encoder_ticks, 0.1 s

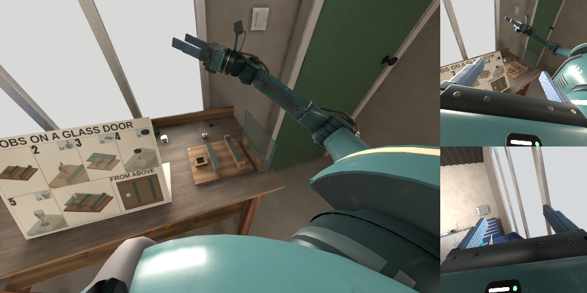R joints 58 51 -41 91 -19 26 -79, 599 -188 437, 53 77 36, 83 -55 -4, 110. L joints 26 49 57 137 -54 93 3, 245 267 443, 54 -82 -18, -84 -54 -9, 110. Torso joints 355. Base. Head -28 44. Camera 102 -39 507, 64 -34 -69, -47 -88 0
2712,2627,1583,3084,1832,2346,1155,110,2339,2605,2695,3611,1438,3110,2085,110,355,0,0,2048,1728,2544

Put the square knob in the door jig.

2754,2612,1457,3087,1954,2158,1093,110,2340,2606,2694,3611,1438,3109,2085,110,355,0,0,2048,1730,2544
